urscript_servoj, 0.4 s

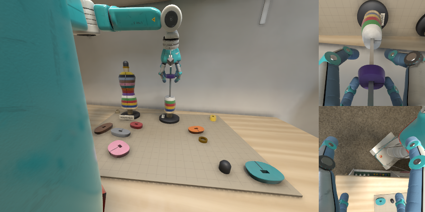R joints 138 63 -99 99 -35 112 148, 312 -222 439, -28 -20 -94, -9 98 -19, 126, tips 0 -73 123, 72 0 123, 0 72 123, -72 0 123. L joints 75 91 -65 112 -102 88 -136, 463 473 233, 28 31 -91, -95 -4 -31, 59, tips 0 35 123, 36 0 123, 0 -37 123, -37 0 123. Torso joints 445. Base. Head 56 18. Camera 129 77 261, 54 78 -31, 82 -57 0
servoj([2.4139, 1.0932, -1.7343, 1.7289, -0.6161, 1.9623, 2.5745]) # right
rq_move(0) # right
set_thumb([0.000, -0.073, 0.123]) # right
set_index([0.072, 0.000, 0.123]) # right
set_middle([0.000, 0.072, 0.123]) # right
set_ring([-0.072, 0.000, 0.123]) # right
servoj([1.3061, 1.5894, -1.1371, 1.9476, -1.7822, 1.5316, -2.3747]) # left
rq_move(135) # left
set_thumb([0.000, 0.035, 0.123]) # left
set_index([0.036, 0.000, 0.123]) # left
set_middle([0.000, -0.037, 0.123]) # left
set_ring([-0.037, 0.000, 0.123]) # left
set_torso([0.445])
set_base([0.000, 0.000, 0.0000])
set_head([0.9693, 0.3183])

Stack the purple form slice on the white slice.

servoj([1.1718, 1.5482, -1.1965, 1.9769, -1.9153, 1.4043, -2.2883]) # left
rq_move(165) # left
set_thumb([0.000, 0.036, 0.123]) # left
set_middle([0.000, -0.014, 0.116]) # left
set_ring([-0.016, 0.000, 0.117]) # left
set_head([0.9666, 0.3195])
